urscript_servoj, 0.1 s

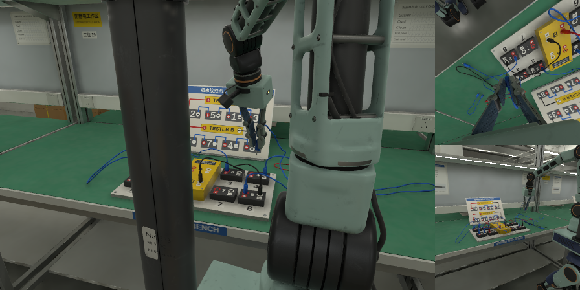R joints -3 5 30 114 -21 50 56, 447 178 1082, 32 -8 -94, 20 98 -1, 12. Torso joints 351. Base. Camera -262 10 1357, 86 35 -37, 37 -93 -1
servoj([-0.0481, 0.0803, 0.5261, 1.9959, -0.3730, 0.8708, 0.9759])
rq_move(233)
set_torso([0.351])
set_base([0.000, 0.000, 0.0000])

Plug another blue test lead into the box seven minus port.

servoj([-0.1732, 0.1192, 0.5500, 2.0608, -0.6763, 0.7639, 1.3301])
rq_move(254)
